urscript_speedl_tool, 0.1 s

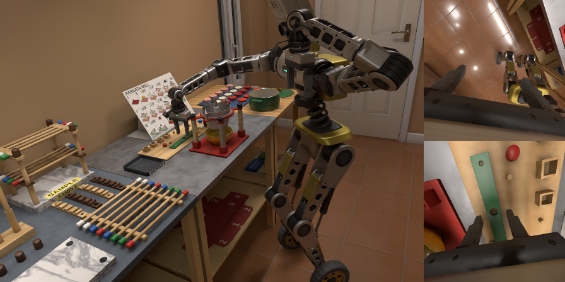R -217 656 1532, 2 100 4, -87 0 50, 48. L 248 319 1008, 0 100 0, -21 0 98, 110. Base. Camera 709, -4 43 90, 100 10 0

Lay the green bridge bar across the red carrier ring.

speedl(in_tool([0.005, -0.003, 0.033, 0.00, 0.00, 0.00]), a=5) # right
rq_move(145) # right
speedl(in_tool([0.000, 0.000, 0.000, 0.00, 0.00, 0.00]), a=5) # left
rq_move(0) # left
set_base([0.000, 0.000, 0.00])
